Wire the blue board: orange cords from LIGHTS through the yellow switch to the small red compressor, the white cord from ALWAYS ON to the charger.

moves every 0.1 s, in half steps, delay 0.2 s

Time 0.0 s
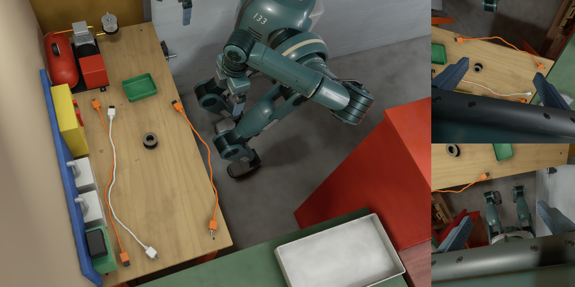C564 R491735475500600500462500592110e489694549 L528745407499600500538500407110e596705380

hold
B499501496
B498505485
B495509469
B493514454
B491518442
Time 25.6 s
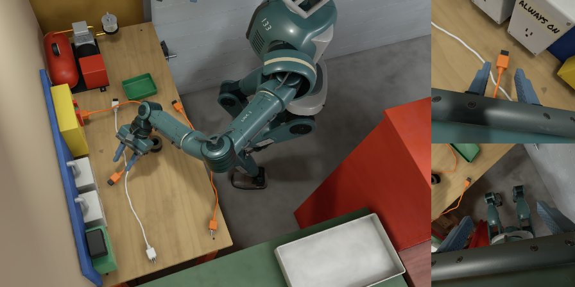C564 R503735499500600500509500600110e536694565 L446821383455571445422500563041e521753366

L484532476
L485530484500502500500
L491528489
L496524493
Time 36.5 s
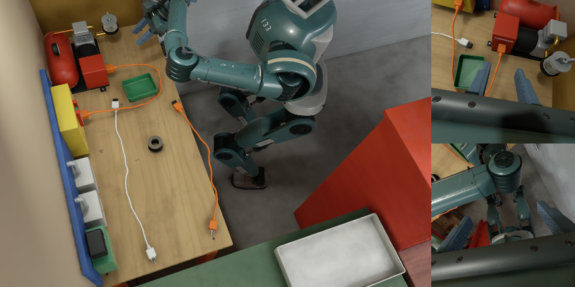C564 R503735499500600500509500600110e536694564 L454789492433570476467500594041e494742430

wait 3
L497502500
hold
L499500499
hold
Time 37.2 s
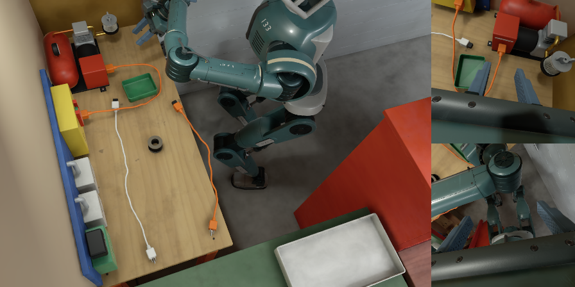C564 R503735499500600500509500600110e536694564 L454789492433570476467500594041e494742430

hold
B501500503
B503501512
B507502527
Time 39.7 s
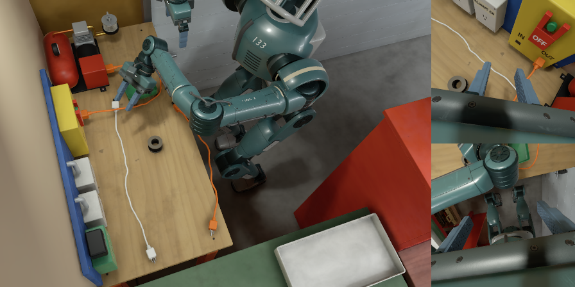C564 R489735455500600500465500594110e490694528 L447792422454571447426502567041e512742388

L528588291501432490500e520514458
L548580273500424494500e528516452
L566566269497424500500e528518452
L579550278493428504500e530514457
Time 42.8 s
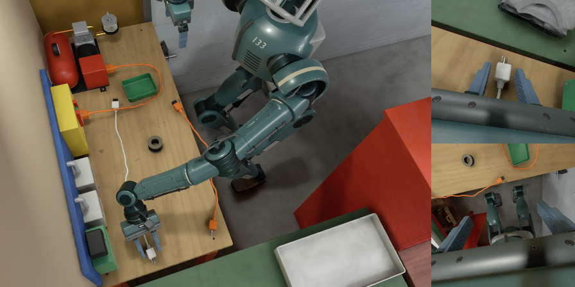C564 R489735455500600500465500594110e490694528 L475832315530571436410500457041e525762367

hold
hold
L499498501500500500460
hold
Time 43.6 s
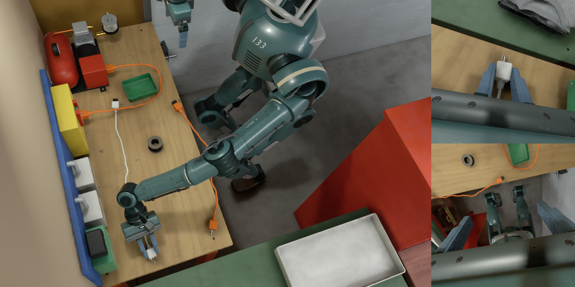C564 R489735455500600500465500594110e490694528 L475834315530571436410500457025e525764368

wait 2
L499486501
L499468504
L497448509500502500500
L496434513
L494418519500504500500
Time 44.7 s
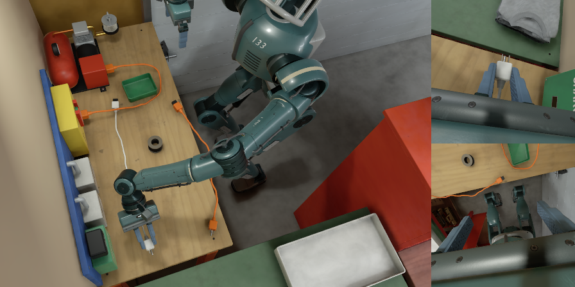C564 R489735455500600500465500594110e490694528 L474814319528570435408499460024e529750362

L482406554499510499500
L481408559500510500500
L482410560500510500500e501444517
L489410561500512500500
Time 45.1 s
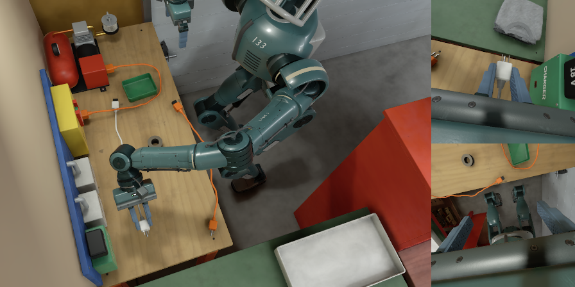C564 R489735455500600500465500594110e490694528 L471794329524570433406500466024e531738362

L499410562500514500500
L515412560500514500500
L527414559501514499500
L540418557501516499500e544440500
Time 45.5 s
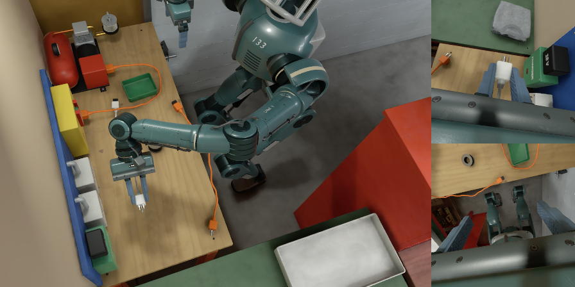C564 R489735455500600500465500594110e490694528 L469775341518570431403499475024e532726365

L550422555500516500500e552432502
L558426552500516500500e560432504
L564428552501516499500e565438503
L570432549501518499500e571442506
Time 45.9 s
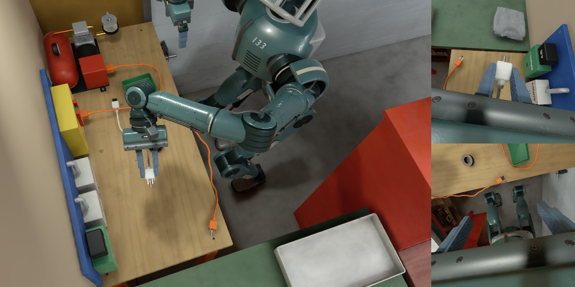C564 R489735455500600500465500594110e490694528 L477757353509569429401499487024e541714364

L571436547501518499500e575446507
L572440549501520499500e572460502
L568444553501524499500e569474496
L551462551501530499500e556488492
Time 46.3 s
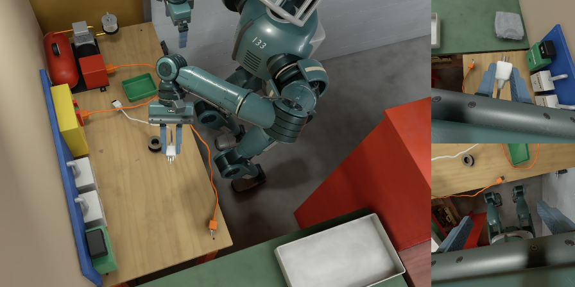C564 R489735455500600500465500594110e490694528 L491743364500569428400500500024e556701365

L528486546503536500500e541498489
L498512537503538500500e521508487
L478532529500538500500e505514486
L460552520500538500500e491522483
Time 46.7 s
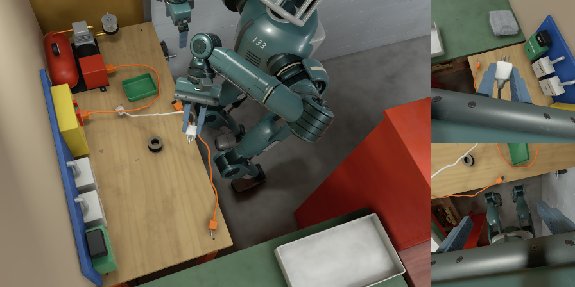C564 R489735455500600500465500594110e490694528 L502735374485569430402500521024e568698364

L447564516500540500500e482526481
L435576511503538500500e472536477
L430582508503538500500e464546474
L425586504500536500500
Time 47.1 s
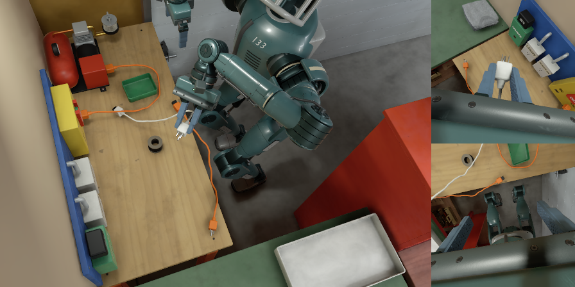C564 R489735455500600500465500594110e490694528 L495744379466569436412501547024e567702361

L427586502500536500500
L427586502500536500500
L427586502501534501500
L425588501501534501500e466542493
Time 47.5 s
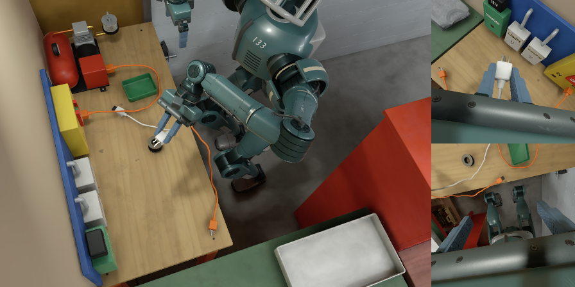C564 R489735455500600500465500594110e490694528 L480762380452570447427501568024e559711356

L427588502501532501500e465540497
L429588502499532501500e462544497
L431588501499530501500e460548498
L433590498500528500500e459548503
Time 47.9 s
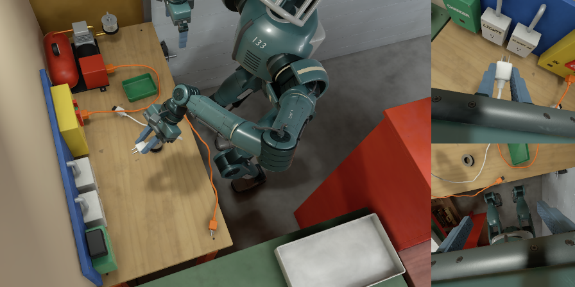C564 R489735455500600500465500594110e490694528 L464780381440570461446500584024e551720355

L438592496500524500500
L447590495501516501500e467568500
L459586491501508501500e472568501
L469574490499504501500
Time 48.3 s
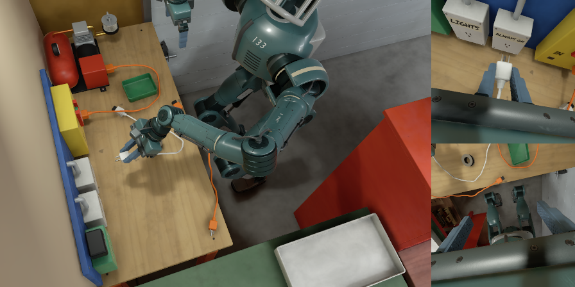C564 R489735455500600500465500594110e490694528 L450799381434570473463501593024e543730355

L476560491
L484546493
L489534495
L494518497
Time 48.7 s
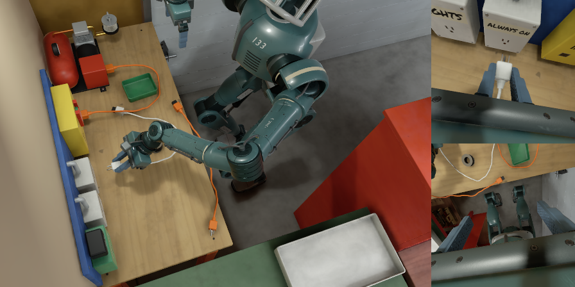C564 R489735455500600500465500594110e490694528 L443814380433570476468501595024e537742356

hold
hold
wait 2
L501500499
L501498499
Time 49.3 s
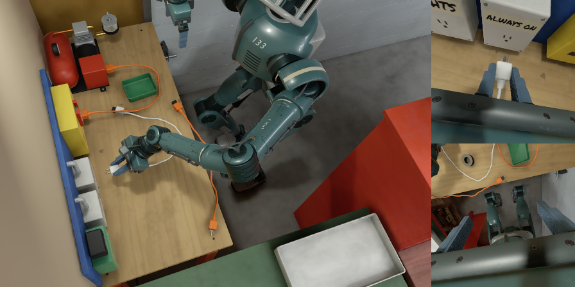C564 R489735455500600500465500594110e490694528 L442819379432570476468501595024e535746357

hold
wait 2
L494502495
L487504491
L481506491
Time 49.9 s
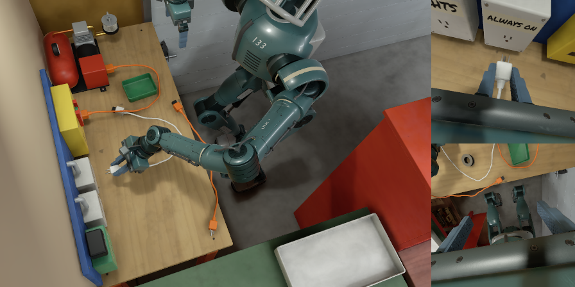C564 R489735455500600500465500594110e490694528 L442819379432570476467501595024e535745357

L477504492
L477502492e486496512
L477500492
L480498492
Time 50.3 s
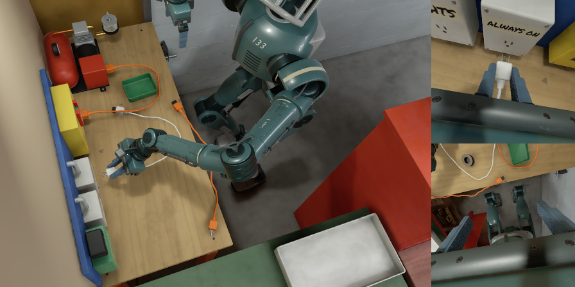C564 R489735455500600500465500594110e490694528 L438820377433570476467501595024e534747358

L486500495
L487500493
L489500495
L491498495
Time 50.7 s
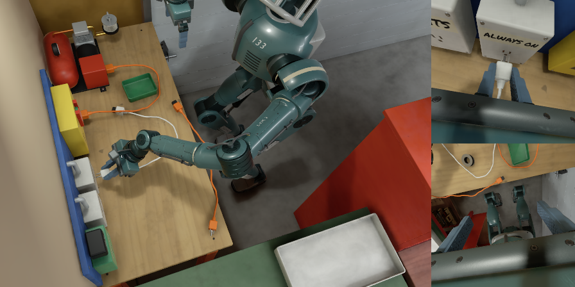C564 R489735455500600500465500594110e490694528 L434820376433570476468501595024e531746360

hold
L500500497499498501500
hold
hold
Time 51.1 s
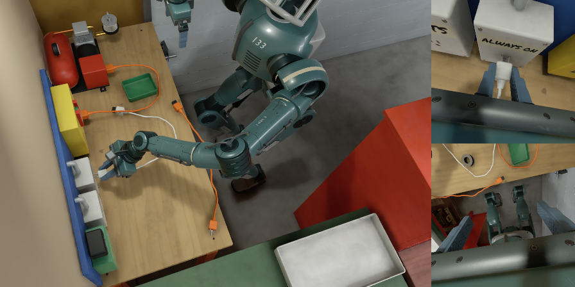C564 R489735455500600500465500594110e490694528 L432820376432570477468501595024e530747361

L494500495
L488500492
L484500491500498500500
L483500489
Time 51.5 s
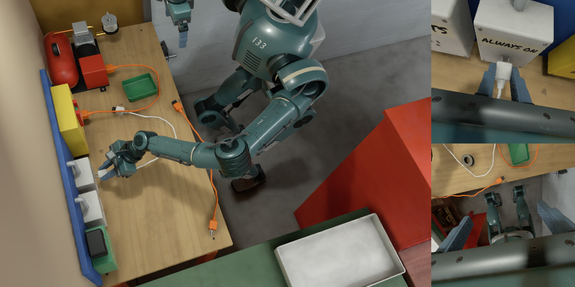C564 R489735455500600500465500594110e490694528 L432820375432570476468501595024e530747361

L481498488499498501500
L477498484
L474498481496498504500
L499502499500500500500
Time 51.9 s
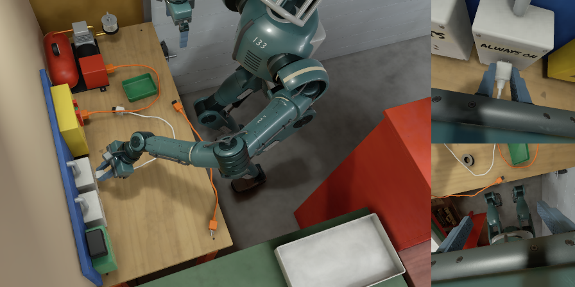C564 R490735455500600500465500594110e490694528 L430820375433570477467500595024e529747362

hold
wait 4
L496502499
L494502497499498501500
L499502499
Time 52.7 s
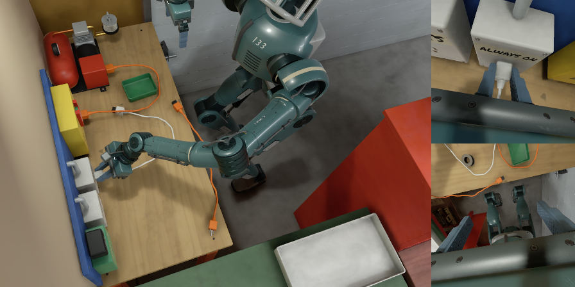C564 R489735455500600500465500594110e490694528 L429820375433570477468500595024e529747362

L503502500500498500500
hold
hold
L503502503501500499517
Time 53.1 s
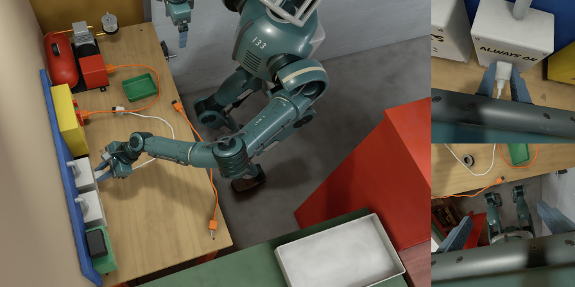C564 R489735455500600500465500594110e490694528 L429820375432570476467500594024e529748362

hold
hold
hold
L500498500
L509488503
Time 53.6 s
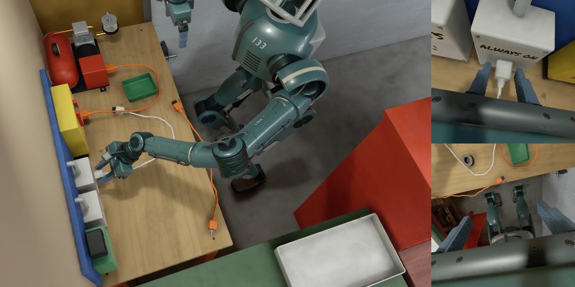C564 R489735455500600500465500594110e490694528 L430820375433570477467500594041e529748362

L519476506
L529460510500502500500
L539452517
L548450537500504500500e532462481
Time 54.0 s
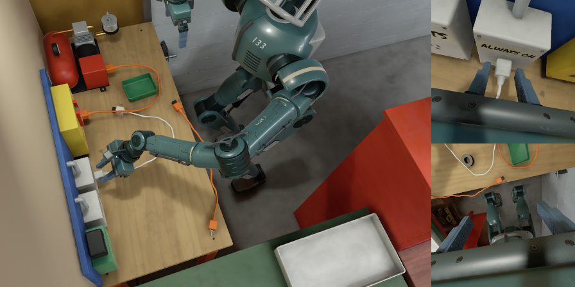C564 R489735455500600500465500594110e490694528 L432818375433570477467500594041e530746361

L553452558500508500500e526462486
L551466578500512500500e515468495
L547482590501514499500
L543496600500514497500
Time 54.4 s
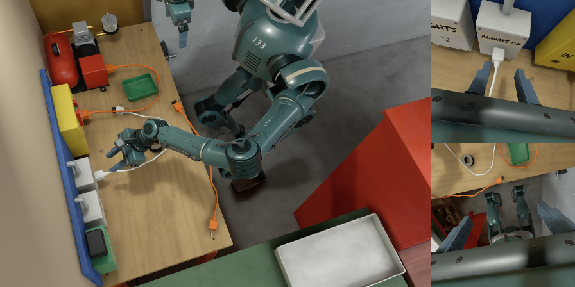C564 R489735454500600500465500594110e490694528 L441808383432570479471500596041e537739357

L539498605500514500500
L538504606500516500500e470500524
L535508606501516499500e464500529
L533510605501516499500e457504540
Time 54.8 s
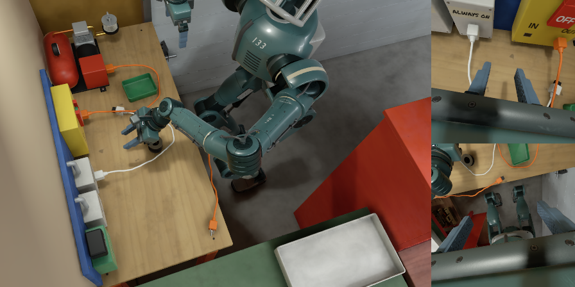C564 R489735455500600500465500594110e490695528 L451805403430570486480500598041e535737359

L532514604500516500500e456508541
L527520597500516500500e455516545
L520528584501514499500e458522545
L506540555501510499500
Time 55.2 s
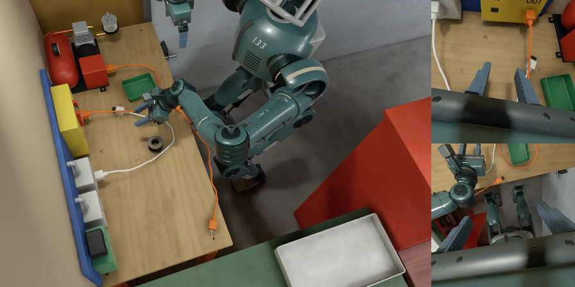C564 R489735455500600500465500594110e490694528 L458807424429571494492500600041e527737366

L491548527500508500500
L488544507500506500500
L489532500
L494518500500502500500
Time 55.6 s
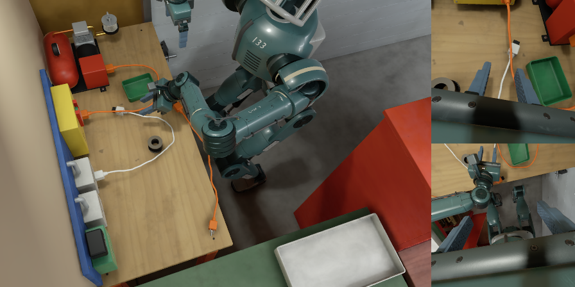C564 R489735455500600500465500594110e490694528 L460815437429571500500500600041e520743373

hold
hold
hold
L503508500500504500500
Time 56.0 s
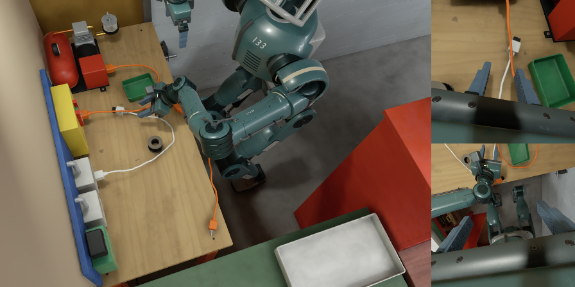C564 R489735455500600500465500594110e490694528 L459820437429571501501500600041e519747373

L507518498500508500500
L510528498500512500500e507512490
L510536498500514500500e507516490
L510548498500514500500e505526491
Re500498500 L504552498500514500500e505532494
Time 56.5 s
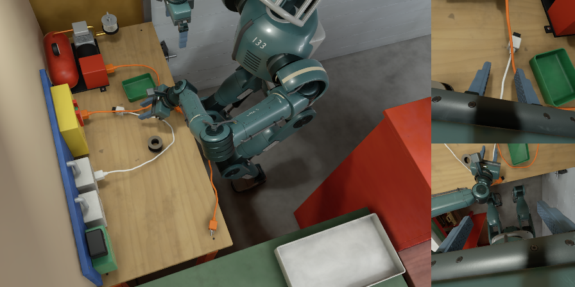C564 R489735455500600500465500594110e490695528 L460823437430571504506500600041e520748372

L484544502e497526503
L463530504e488516516
L452516510e481508526
L451504512e481498526
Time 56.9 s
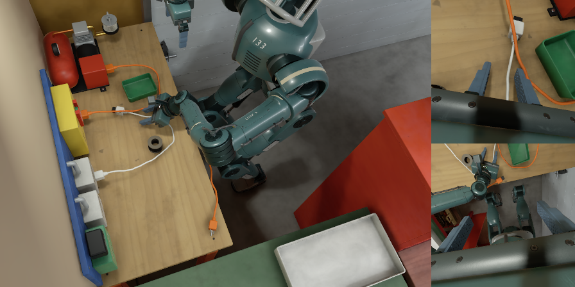C564 R489735454500600500465500594110e490694528 L459832437430571511515500599041e521754371

L450500516
L455500518
L460502517
L467500515
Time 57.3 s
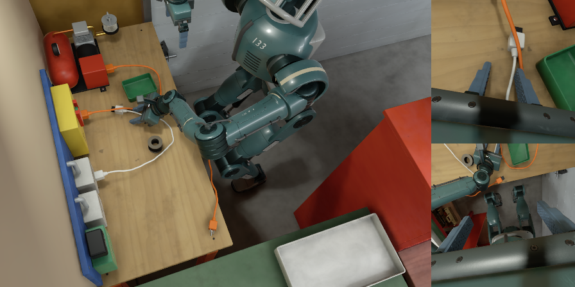C564 R489735455500600500465500594110e491695528 L450834440430571511516500599041e517755377

L468500508
L472500507
L477498504
L480500503e493498513
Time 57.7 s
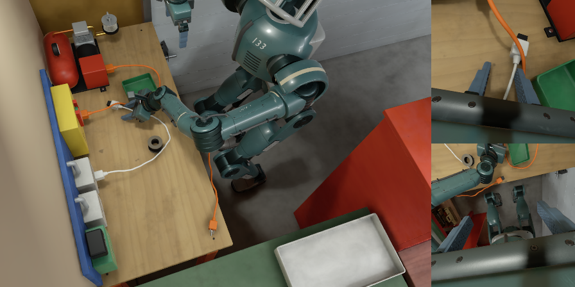C564 R489735455500600500465500594110e491695528 L443834443431571511515500599041e514755382

L484500502e493498513
L489500503e495496511
hold
hold
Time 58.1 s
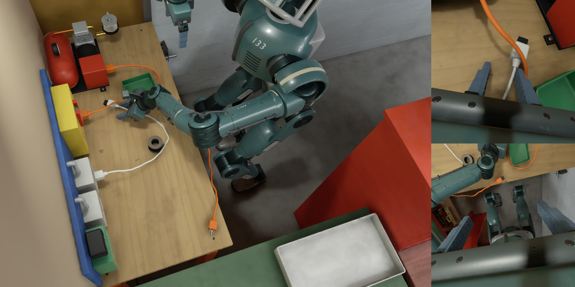C564 R489735455500600500465500594110e491695528 L439834443430571511515500599041e512755385

hold
hold
L496498507500504500500
L491498516500510500500
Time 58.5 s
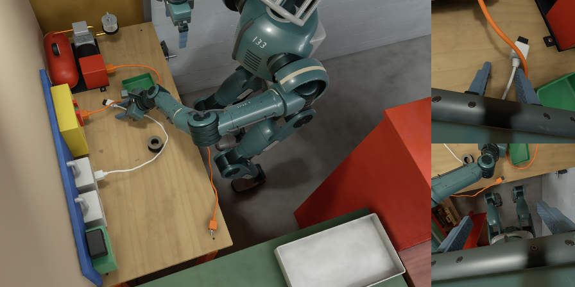C564 R489735455500600500465500594110e490694528 L438834444430571511515500599041e512755386

L481496523501514501500
L475498526501514501500
L472498524500512500500
L472500518500508500500
